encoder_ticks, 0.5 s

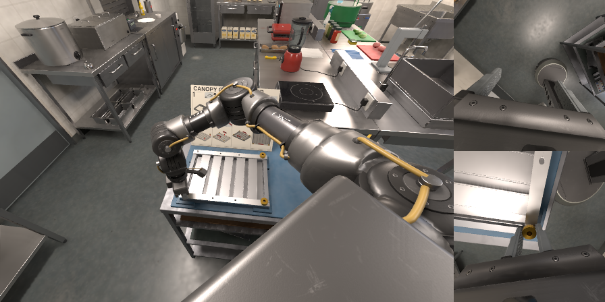R joints 82 14 -107 91 -72 -8 97, 497 -110 65, 0 0 -100, -94 33 0, 26. L joints -28 125 23 116 -67 23 136, 418 475 325, 0 0 -100, 0 -100 0, 110. Torso joints 905. Base. Head -35 48. Camera 115 -45 699, 55 -38 -74, -57 -82 0
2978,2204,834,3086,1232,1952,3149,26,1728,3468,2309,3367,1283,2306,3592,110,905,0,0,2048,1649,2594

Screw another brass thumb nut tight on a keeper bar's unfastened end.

2979,2203,829,3086,1238,1954,3756,41,1727,3467,2308,3367,1284,2305,3592,110,906,0,0,2048,1650,2594
